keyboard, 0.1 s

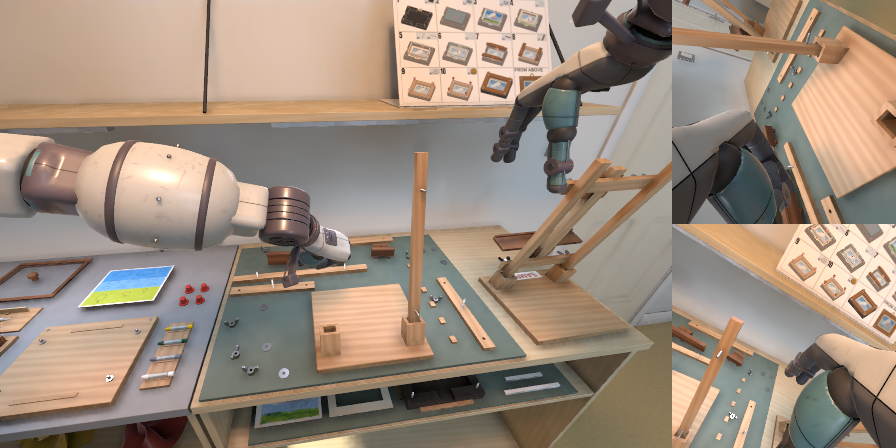R 307 135 423, 0 100 0, 0 0 100, 119, tips 21 -14 152, 30 130 154, 6 130 155. L -44 420 530, -32 79 52, -93 -15 -35, 0, tips 30 -55 100, 26 -60 154, 8 -54 93. Base. Head 0 30. Camera 1446, 0 50 87, 100 0 0

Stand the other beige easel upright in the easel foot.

L> a18 f5 w13 k3 e1 l1
